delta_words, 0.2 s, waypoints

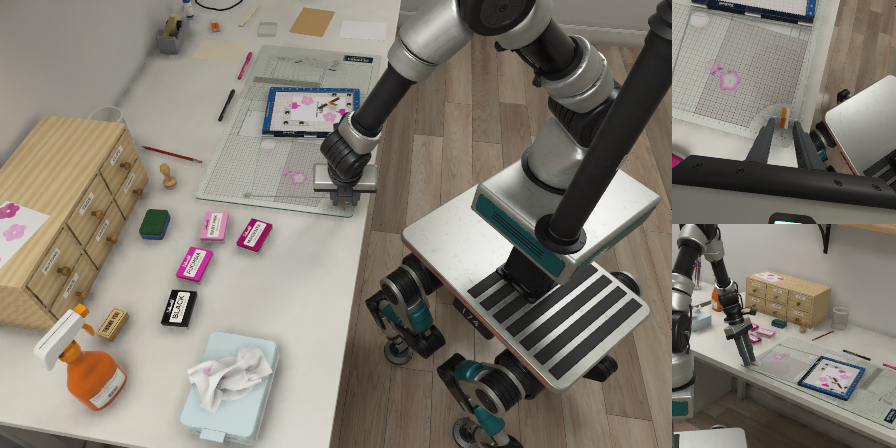R 20 876 762, 1 92 39, 100 0 -3, 33. Camera 900, 0 79 62, 100 0 0

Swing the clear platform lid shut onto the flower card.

R down 1
